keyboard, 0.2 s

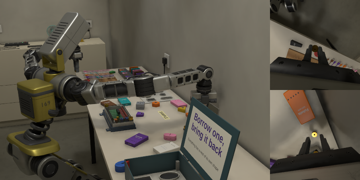R 297 576 1382, 0 100 0, 100 0 0, 33. L -397 510 2065, 0 100 0, -48 0 88, 20. Base. Camera 1430, -1 30 95, 100 3 0

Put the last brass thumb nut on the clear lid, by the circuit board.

R> a2 f19 L> x20
